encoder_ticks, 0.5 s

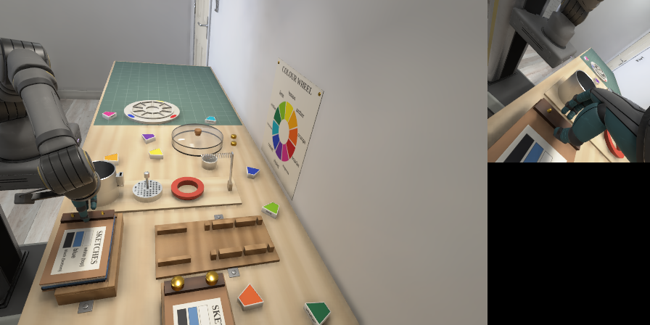R joints 53 47 -15 65 25 103 -157, 289 -346 872, -2 1 -100, 2 100 1, 25, tips 13 19 104, 20 57 106, 5 57 105. Torso joints 468. Base. Camera 437 -879 1350, 29 79 -54, 95 -27 13
2650,2587,1877,2793,2336,3225,258,25,13,19,104,20,57,106,5,57,105,468,0,0,2048

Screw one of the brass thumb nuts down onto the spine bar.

2554,2337,1914,3059,2463,2999,380,31,13,18,104,20,61,106,6,61,105,468,0,0,2048
